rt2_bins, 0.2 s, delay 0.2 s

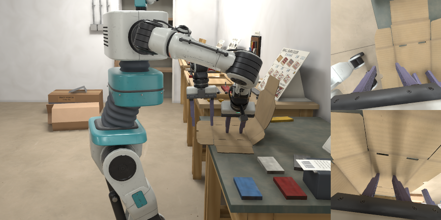R 462 -34 799, 22 58 -78, -94 35 0, 46. L 357 68 809, 7 -2 -100, 93 -35 7, 70. Base. Camera -199 -1328 1225, 26 94 -23, 96 -26 0

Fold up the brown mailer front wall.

0 128 128 128 128 128 128 163 133 126 129 128 128 128 116 128 128 128
